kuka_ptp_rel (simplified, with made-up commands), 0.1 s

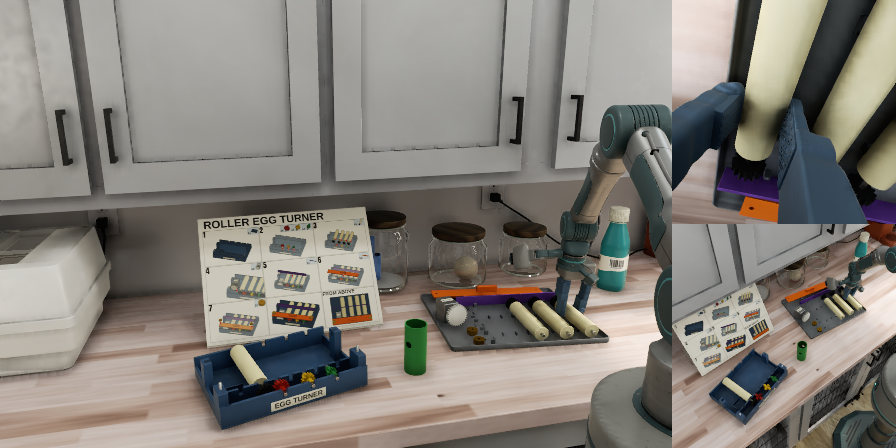R joints 38 53 88 3 32 -15, 546 -399 29, 12 -6 -99, 44 90 0, 34. Torso joints 416. Base. Camera -284 816 648, 83 -50 -26, -52 -85 -2

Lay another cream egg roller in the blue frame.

PTP_REL {A1 0.00, A2 -0.42, A3 0.10, A4 -0.03, A5 0.31, A6 0.03}
GRIP(0.0)
